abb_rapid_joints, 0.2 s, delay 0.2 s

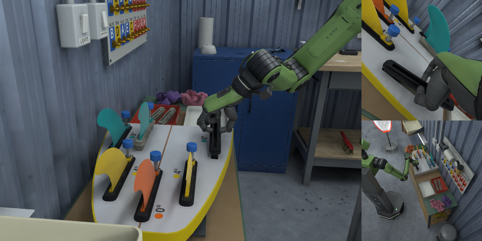R joints 6 36 107 -95 50, 457 -432 132, -11 -13 -99, 62 -78 3, 6, tips 18 32 107, 18 60 108, 7 45 62, -11 43 56. Torso joints 778. Base. Camera 1135 29 485, -70 -61 -36, -66 75 1
MoveAbsJ [6.0,35.6,107.2,-95.3,50.2], vmax, fine, tool0;
g_MoveTo 6.0;
Set_thumb [18.5,31.8,106.7];
Set_index [18.0,60.3,108.3];
Set_middle [6.7,45.2,62.2];
Set_ring [-10.8,42.9,55.7];
Set_torso [778.0];
Set_base [0.0,0.0,0.0];

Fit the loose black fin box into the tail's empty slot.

MoveAbsJ [5.4,35.4,106.2,-93.6,50.8], vmax, fine, tool0;
g_MoveTo 0.0;
Set_thumb [18.5,40.9,101.6];
Set_index [19.9,50.5,102.6];
Set_middle [6.7,44.4,62.8];
Set_ring [-10.8,42.9,55.6];
Set_base [-0.1,0.0,0.0];
